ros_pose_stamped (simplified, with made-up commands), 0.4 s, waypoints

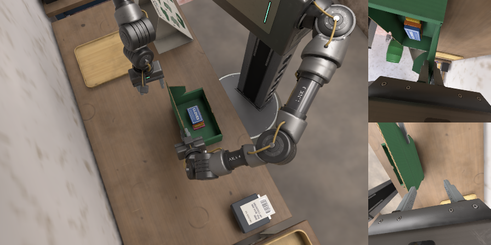R 523 -79 321, 2 8 -100, 91 -41 -1, 69. L 521 87 162, -35 -79 -50, 92 -40 0, 8. Base. Camera 726 422 1325, -19 -30 -94, -74 66 -6
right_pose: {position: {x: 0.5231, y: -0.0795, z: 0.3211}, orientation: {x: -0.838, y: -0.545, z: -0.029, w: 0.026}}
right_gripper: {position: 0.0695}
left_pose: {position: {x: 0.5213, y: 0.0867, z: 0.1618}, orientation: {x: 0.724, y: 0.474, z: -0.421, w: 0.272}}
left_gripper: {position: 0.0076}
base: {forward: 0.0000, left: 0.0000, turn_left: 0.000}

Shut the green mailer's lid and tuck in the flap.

right_pose: {position: {x: 0.5018, y: -0.0207, z: 0.2928}, orientation: {x: -0.838, y: -0.546, z: 0.000, w: 0.003}}
left_pose: {position: {x: 0.5216, y: 0.0882, z: 0.1607}, orientation: {x: 0.724, y: 0.476, z: -0.419, w: 0.272}}
left_gripper: {position: 0.0045}
base: {forward: 0.0000, left: 0.0000, turn_left: 0.001}
